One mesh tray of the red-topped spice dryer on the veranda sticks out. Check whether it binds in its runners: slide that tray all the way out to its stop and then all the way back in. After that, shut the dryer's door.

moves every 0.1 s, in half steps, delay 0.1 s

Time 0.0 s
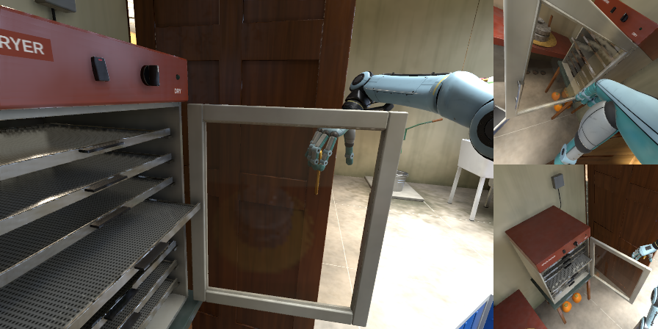C516 R567549440500600500413500450114t518487647i525624648m505625649r485625645l467623622e610509354

hold
R496486498499502503500t500503501i500496501m500496500r500496500l500497501
R489464493501506506500t500507501i500493501m500493500r500493500l500495503
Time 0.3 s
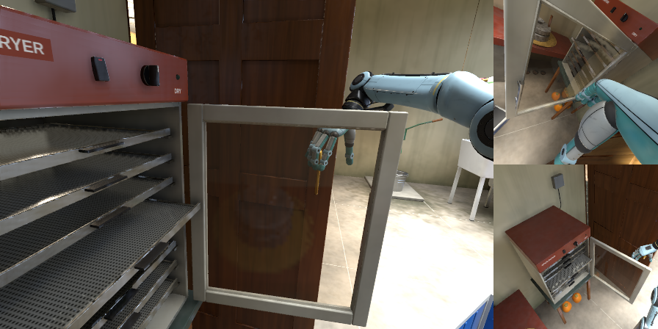C516 R567548440500600500413500450114t518488647i525623649m505624649r485624645l467622623e610509354

R480436486502512511500t500510501i500490501m500490500r500490500l500493504
R473412481502516515500t500511500i500490500m500489500r500489500l500494503
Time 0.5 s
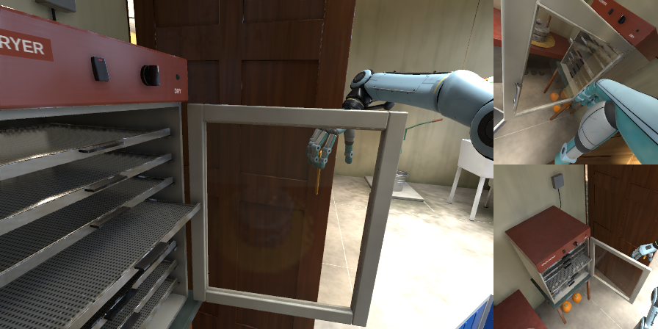C516 R565544440498600500412498452105t518494648i525616650m505618649r485618645l466619625e610509353

R466394474502520520500t500511500i500490500m500489500r500489500l501494503
R461380465503522521500t500510500i500490500m500489500r500489500l500495502
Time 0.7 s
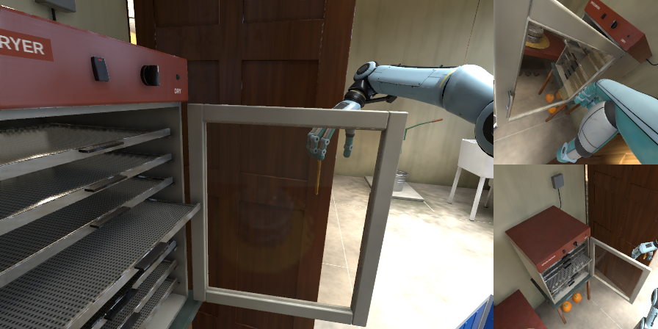C516 R562536438493600501410494457092t518501648i525610650m505611649r485611645l467612628e610508351

R458374457504524523500t500511500i500490500m500489500r500489500l500494502
R456372449505524525500t500511500i500490500m500489500r500489500l500492502
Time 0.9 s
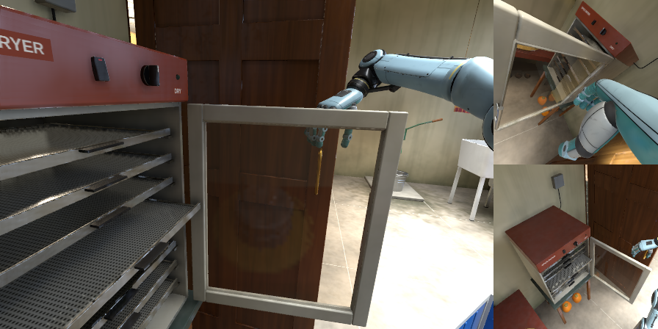C516 R559526435487599503408489463079t518507648i525604650m505604649r485604645l467610629e611506347

R455374443505522525500t500510500i500490500m500489500r500489500l500490501
R452378435506522526500t500510500i500490500m500489500r500489500l500490500
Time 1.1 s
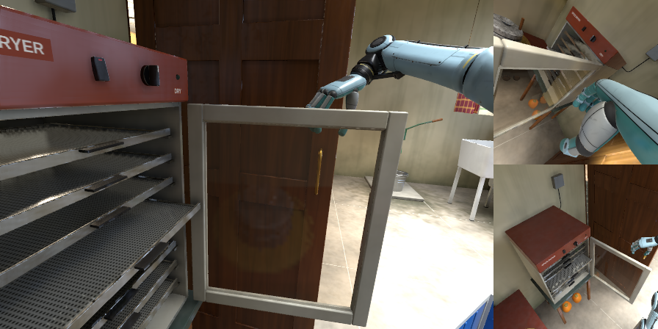C516 R555516431481598505407484468066t518514648i525597650m505597649r485597645l467603630e612504342

R451382429506522526500t500509500i500490500m500489500r500489500l500490500
R451388420508520525500t500509500i500489500m500489500r500489500l500490500
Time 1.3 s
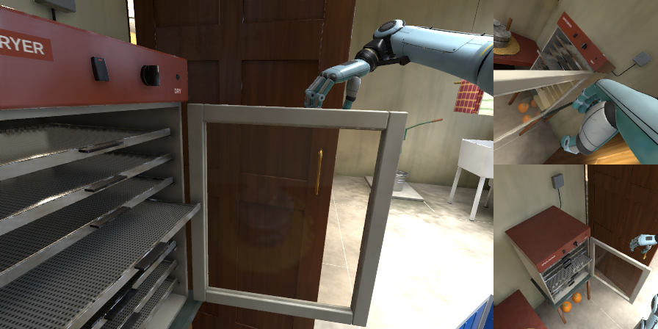C516 R551507426475596508406478474054t518519648i525591650m505590649r485590645l467597630e612502336

R448396412508520525500t500509500i500494500m500495500r500495500l500489500
R446404404509518527500t500508500i500493500m500495500r500495500l500495500
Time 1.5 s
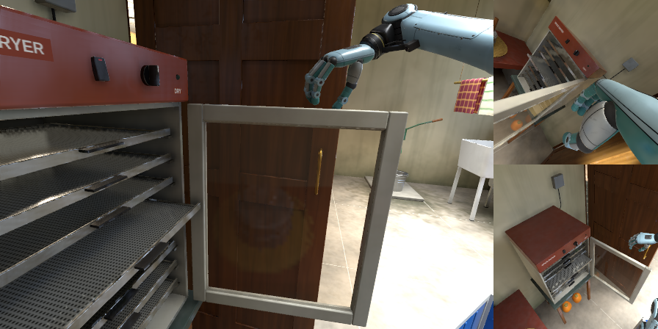C516 R546498419469594512407472478042t518525648i525585650m505584649r485584645l467590630e613500329

R445416395510518529500t500503499i500495499l500495500
R442432386510516529500t501514497i500488498m500493499l500497500
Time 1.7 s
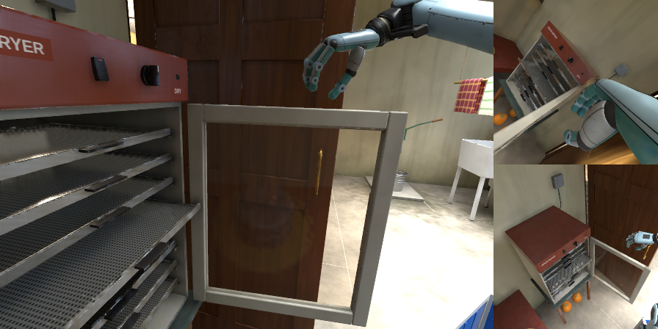C516 R542491412463592515408466482036t518529648i525582650m505583649r485583645l467587630e615499319

R438454379510514529500t500501500i500499500m500498500
R437480374510512529500t500506499i500497499m500498499
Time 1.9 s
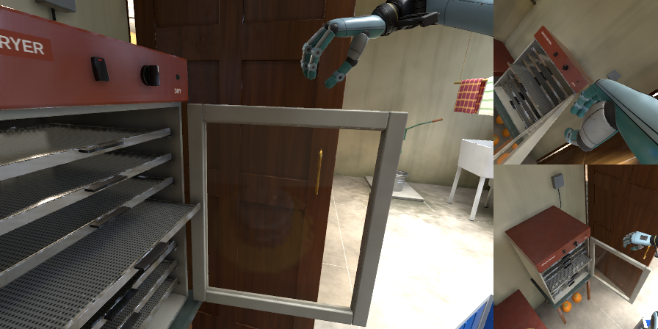C516 R536486402457588520410459485025t518535647i525576648m505579649r485582645l467585630e617497308

R437510374508508530500t499495502i500505501m500502501
R438538376508504530500m500501500
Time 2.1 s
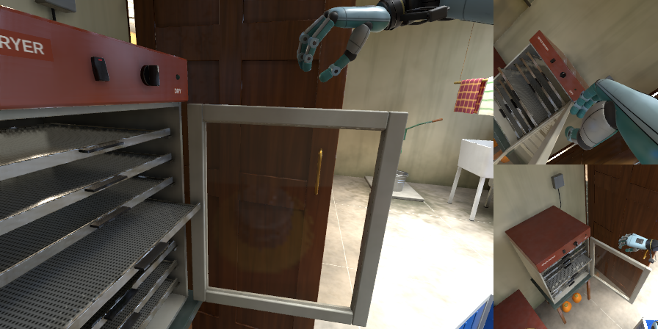C516 R531485392451584523413452487027t518534647i525578649m505580649r485582645l467585630e621497296

R439564385506502529500t500496501
R442584395504498530500
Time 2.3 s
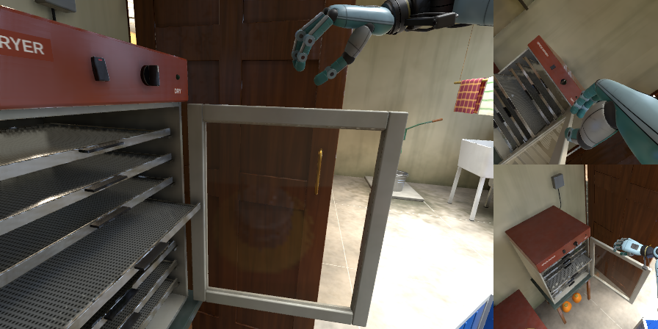C516 R526489383444579525417446486032t518531648i525581649m505581649r485582645l467585630e626498286

R446598404500496528500
R447610415497494527500
